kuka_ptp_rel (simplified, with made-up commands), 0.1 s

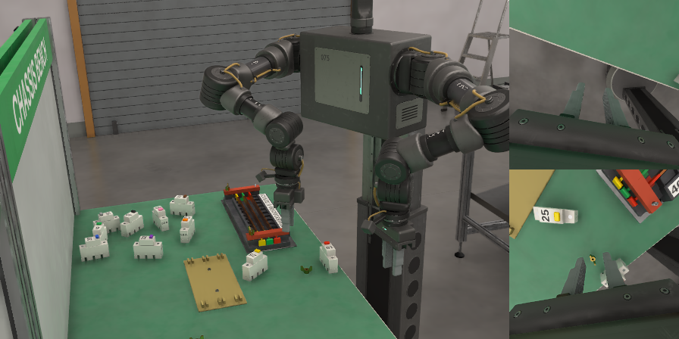R joints 87 -9 -114 102 -68 -8 79, 373 28 137, 0 -1 -100, -85 -52 0, 30. L joints 91 61 -123 127 -63 -18 -45, 351 381 142, 0 0 -100, -30 -95 0, 31. Torso joints 920. Base. Camera 1395 1198 895, -57 -74 -35, -78 63 -4

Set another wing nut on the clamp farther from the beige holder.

R: PTP_REL {A1 -1.29, A2 -2.25, A3 -0.89, A4 -3.17, A5 0.87, A6 -0.08, A7 -4.22}
L: PTP_REL {A1 -0.01, A2 -0.07, A3 0.00, A4 0.03, A5 -0.02, A6 -0.03, A7 0.11}
